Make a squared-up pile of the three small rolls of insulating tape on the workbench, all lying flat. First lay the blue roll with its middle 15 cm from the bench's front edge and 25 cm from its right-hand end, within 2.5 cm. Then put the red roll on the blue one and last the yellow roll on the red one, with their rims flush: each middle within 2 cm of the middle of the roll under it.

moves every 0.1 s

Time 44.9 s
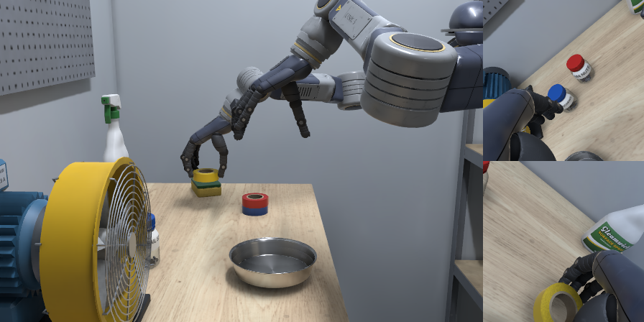C514 R479580539499600500401499512055t515513624i521583625m504583625r487577622l472579609e572536575 L511543469500600500600500494096t515512623i521394624m504394625r487393622l472396602e545515392

R548497486e523507518
R548502486
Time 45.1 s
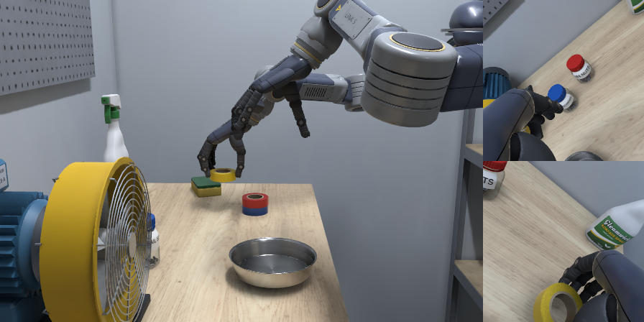C514 R489579536499600500401499511055t515513624i521583625m504583625r487577622l472579609e577538579 L511544469500600500600500494096t515512623i521394624m504394625r487393622l472396602e545515392

R545505487
R539509488
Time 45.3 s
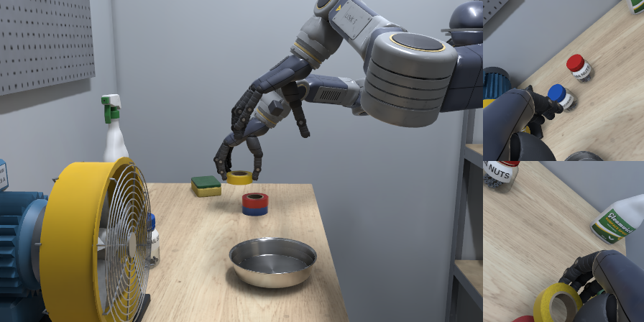C514 R498581533499600500401499512055t515513624i521583625m504583625r487577622l472579609e582541582 L511543469500600500600500494096t515512623i521394624m504394625r487393622l472396602e545515392

R531512490e515511505
R520514494e510508503
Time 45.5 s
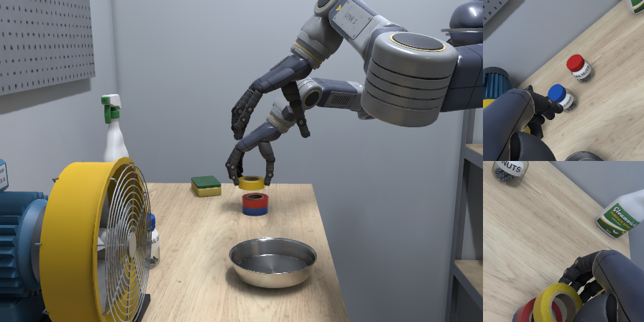C514 R504584531500600500401500511055t515513624i521583625m504583625r487577622l472579609e586543583 L511543469500600500600500494096t515512623i521394624m504394625r487393622l472396602e545515392

R510515497e506507500
R504512498
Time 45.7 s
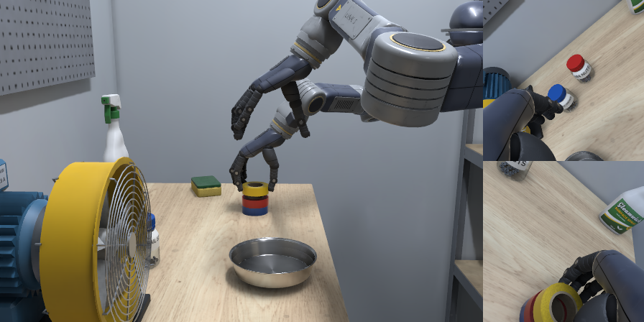C514 R506587531500600500401500511055t515513624i521583625m504583625r487577622l472579609e588545583 L511543469500600500600500494096t515512623i521394624m504394625r487393622l472396602e545515392

R502508499
hold
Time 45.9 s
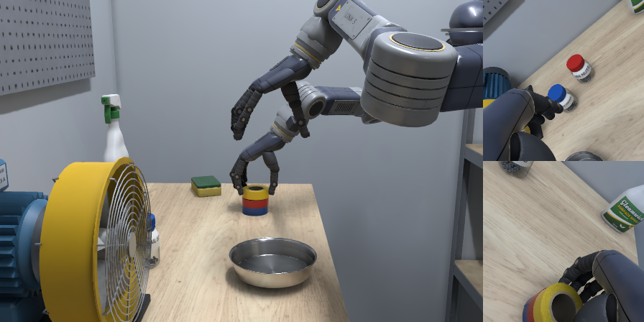C514 R506589531500600500401500511055t515513624i521583625m504583625r487577622l472579609e588546583 L511544469500600500600500494096t515512623i521394624m504394625r487393622l472396602e545515392

R501500500
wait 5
R500499499
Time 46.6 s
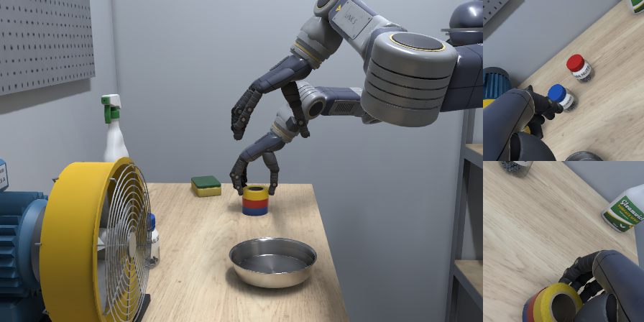C514 R506589531500600500401500511055t515513624i521583625m504583625r487577622l472579609e589546583 L511544469500600500600500494096t515512623i521394624m504394625r487393622l472396602e545515392

hold
hold
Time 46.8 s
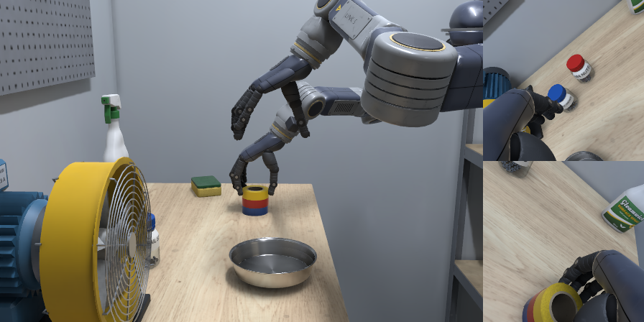C514 R505589531500600500401500511055t515513624i521583625m504583625r487577622l472579609e588546583 L511543469500600500600500494096t515512623i521394624m504394625r487393622l472396602e545515392

hold
R501500500t500509499i500495500m501496500
Rt501500500i500499500m500499500
Rt500499500i500502500m500501500r500502500l500502500
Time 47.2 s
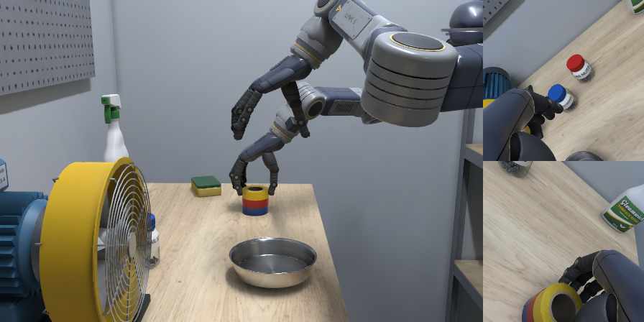C514 R505589531500600500401500511057t515512624i521583625m504584625r487577622l472579609e588546583 L511543469500600500600500494096t515512623i521394624m504394625r487393622l472396602e545515392

Rt500498500i500503500m500503500r500503500l500503500
R501498499t500497500i500504500m500504500r500505500l500505500
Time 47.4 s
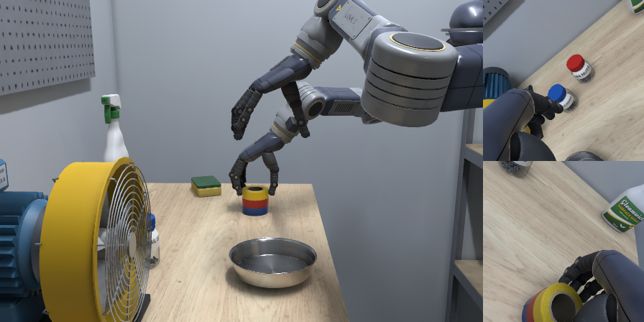C514 R505589531500600500401500511060t515511624i521585625m504586625r487579622l472581609e588546583 L511543469500600500600500494096t515512623i521394624m504394625r487393622l472396602e545515392

R502494499t500491500i500507500m500508500r500512500l500510499
R502487499t500484500i500515500m500515500r500518500l500515497
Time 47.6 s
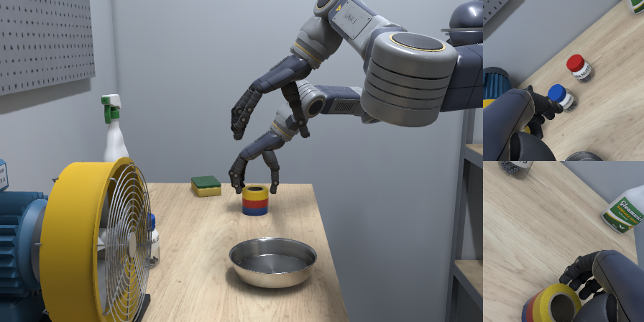C514 R506587531500600500401500511069t515506625i521590625m504590626r487586622l472587609e588546583 L511544469500600500600500494096t515512623i521394624m504394625r487393622l472396602e545515392

R502480500t500485500i500511500m500512500r500516500l500513496
R504472499i500508500r500511500e494485504
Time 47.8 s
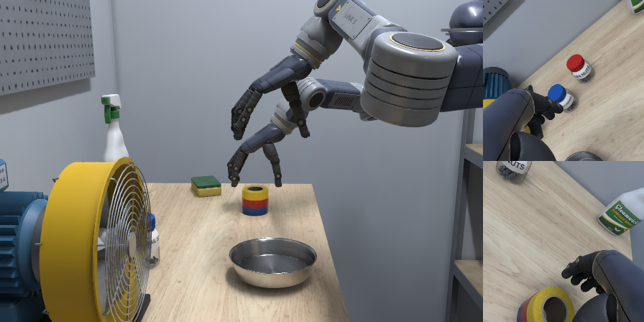C514 R506582531500600500401500511089t515495625i521599625m504600626r487598622l472596607e588544583 L511544469500600500600500494096t515512623i521394624m504394625r487393622l472396602e545515392

R508466498l500504498e494482505
R515464498e498483506
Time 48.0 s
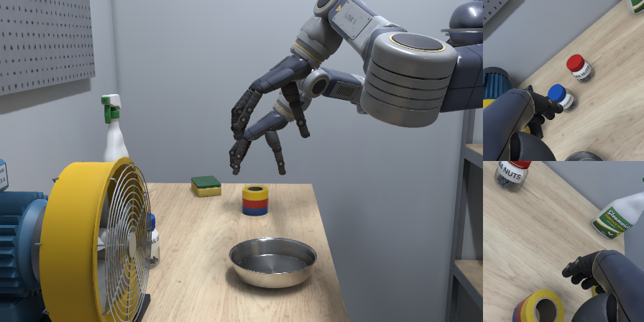C514 R508575530500600500401500511092t515493624i521601626m504600626r487600622l473596606e586540585 L511544469500600500600500494096t515512623i521394624m504394625r487393622l472396602e545515392

R522465499l499505498
R527471499
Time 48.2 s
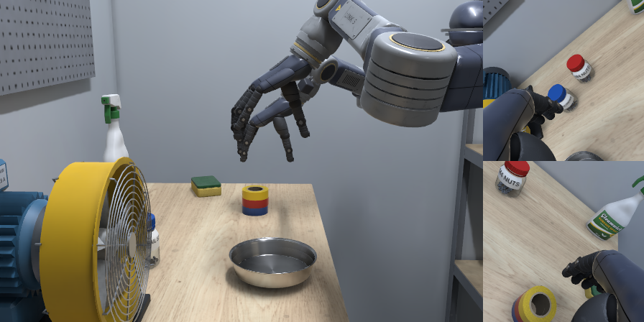C514 R513567530500600500401500511092t515493624i521601626m504600626r487601622l472599605e587537586 L511543469500600500600500494096t515512623i521394624m504394625r487393622l472396602e545515392

R529478498
R526485498
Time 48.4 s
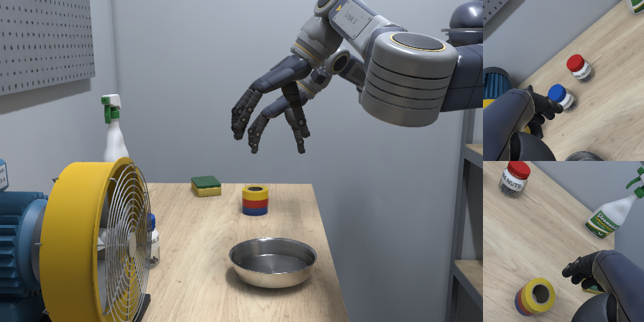C514 R519563530500600500401500511092t515493624i521601626m504600626r487601622l472600605e589536588 L511543469500600500600500494096t515512623i521394624m504394625r487393622l472396602e545515392

R520491499501500500500
R511496499
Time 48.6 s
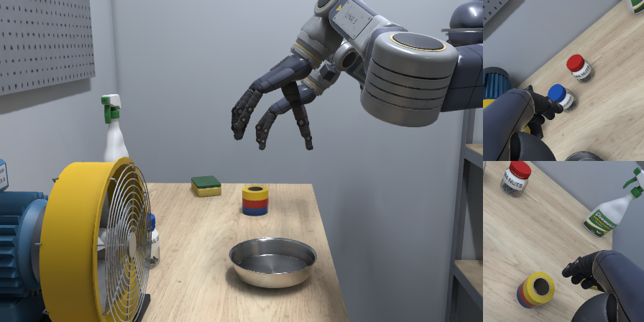C514 R523561530500600501401499511092t515493624i521601626m504600626r487601622l472600605e591535589 L511543469500600500600500494096t515512623i521394624m504394625r487393622l472396602e545515392

Re500495502
hold
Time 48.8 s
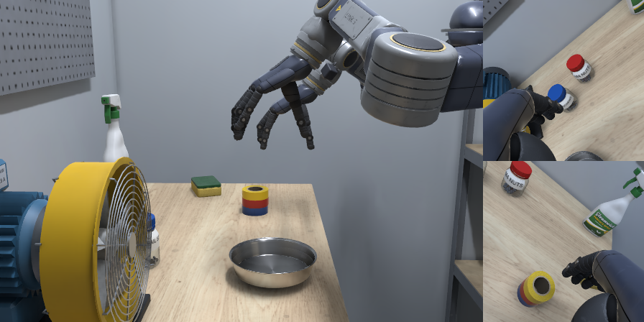C514 R523561530500600501401500511092t515493624i521601626m504600626r487601622l472600605e591534589 L511544469500600500600500494096t515512623i521394624m504394625r487393622l472396602e545515392

hold
R501499499
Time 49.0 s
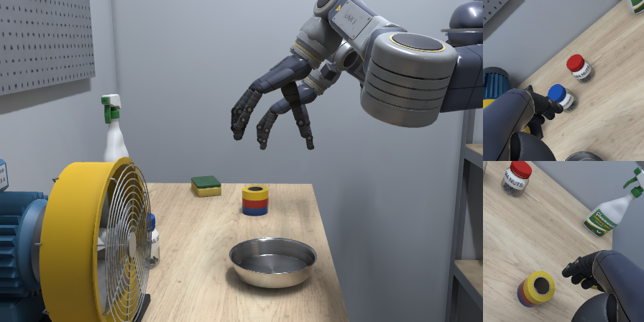C514 R523561530500600501401500511092t515493624i521601626m504600626r487601622l472600605e591534589 L511544469500600500600500494096t515512623i521394624m504394625r487393622l472396602e545515392

hold
hold
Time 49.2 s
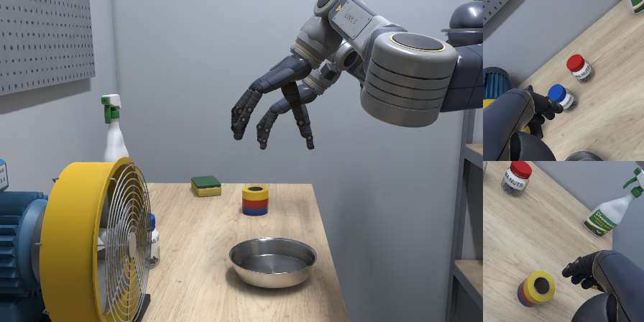C514 R523561530500600501401500511092t515493624i521601626m504600626r487601622l472600605e591534589 L511543469500600500600500494096t515512623i521394624m504394625r487393622l472396602e545515392

hold
hold
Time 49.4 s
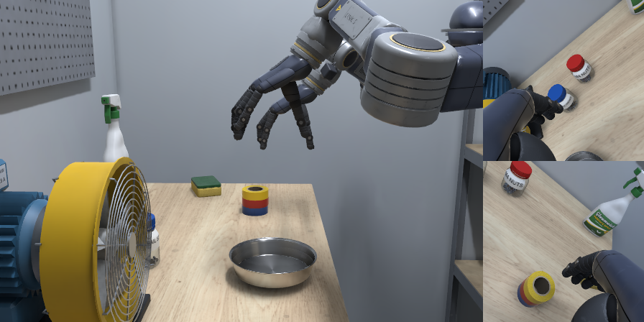C514 R523561530500600501401500511092t515493624i521601626m504600626r487601622l472600605e591534589 L511543469500600500600500494096t515512623i521394624m504394625r487393622l472396602e545515392

hold
hold
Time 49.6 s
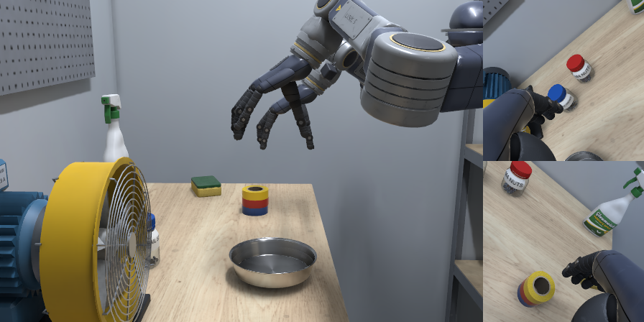C514 R523561530500600501401500511092t515493624i521601626m504600626r487601622l472600605e591534589 L511543469500600500600500494096t515512623i521394624m504394625r487393622l472396602e545515392

done
